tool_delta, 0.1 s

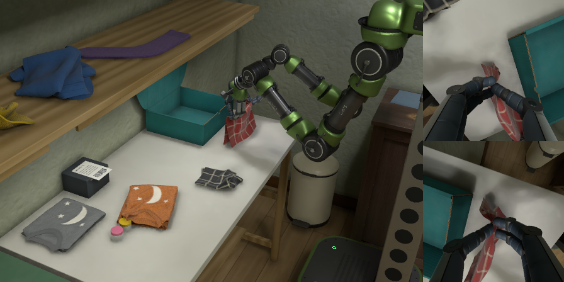R 198 921 1980, -14 99 5, 99 14 -3, 0, tips 0 -7 142, 12 9 145, -12 8 145. L 110 906 1799, -12 99 9, -59 -14 80, 0, tips 0 4 141, 12 -6 144, -12 -5 144. Base. Camera 1040, 1 49 87, 100 -3 0

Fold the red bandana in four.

R515469485506502500500t500515493i500486494m500487494 L515529486494502500500t500487493i500511495m500511495 B500500500
